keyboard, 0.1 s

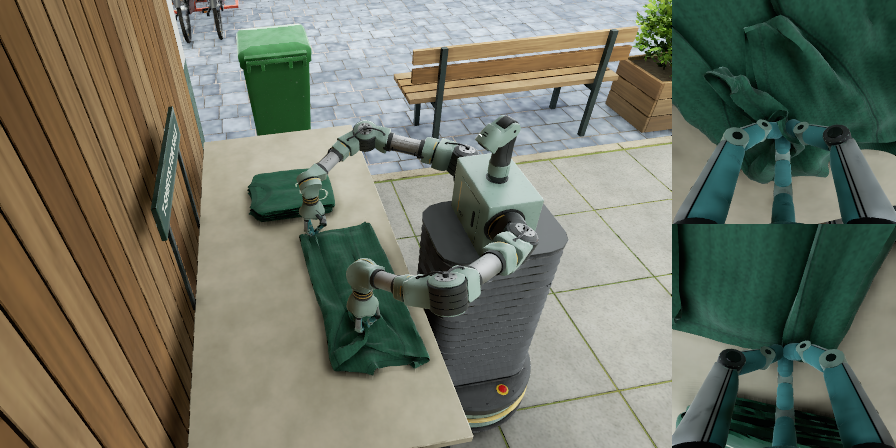R -136 1289 1452, 0 100 0, -100 0 1, 0, tips 0 -9 144, 8 3 143, -3 4 142. L 37 1266 976, 0 100 0, 98 0 18, 0, tips 0 10 144, 5 -5 143, -5 -5 143. Base. Camera 2117, -2 65 76, 100 4 0

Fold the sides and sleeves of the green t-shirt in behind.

R> f1 z20 L> z20
